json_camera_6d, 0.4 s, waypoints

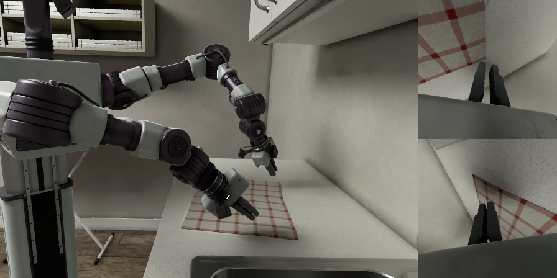R 119 196 691, 72 61 34, -66 74 7, 4. L 246 129 1032, 45 75 49, 41 -66 63, 11. Camera 376, 3 -98 -21
{"right": {"position": [0.119, 0.196, 0.691], "rotation": [0.212, 0.274, -0.938, -0.664, 0.745, 0.067], "gripper": 0.004}, "left": {"position": [0.246, 0.129, 1.032], "rotation": [-0.795, 0.080, 0.601, 0.410, -0.660, 0.630], "gripper": 0.011}}

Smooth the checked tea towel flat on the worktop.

{"right": {"position": [0.048, 0.141, 0.657], "rotation": [0.211, 0.273, -0.939, -0.664, 0.745, 0.067], "gripper": 0.052}, "left": {"position": [0.214, 0.073, 1.017], "rotation": [-0.794, 0.078, 0.603, 0.410, -0.665, 0.625], "gripper": 0.052}}
